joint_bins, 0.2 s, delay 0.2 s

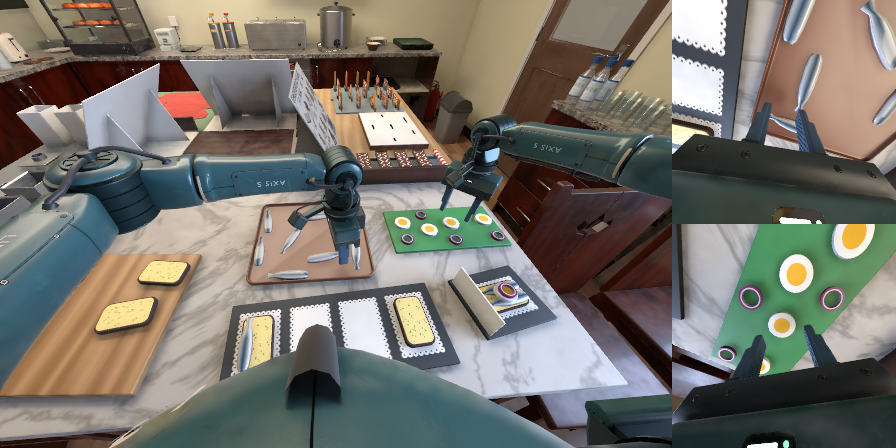R joints 94 48 -106 72 -83 78 -113, 550 -350 54, 0 0 -100, 70 72 -1, 54. L joints 86 8 -95 86 -93 83 -3, 438 -39 52, 0 -2 -100, 99 14 -1, 35. Torso joints 388. Base. Camera 110 -5 468, 70 -5 -71, -7 -100 0

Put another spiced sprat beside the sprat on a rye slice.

128 128 128 128 128 128 128 126 128 129 128 126 128 128 125 80 128 128 128 128
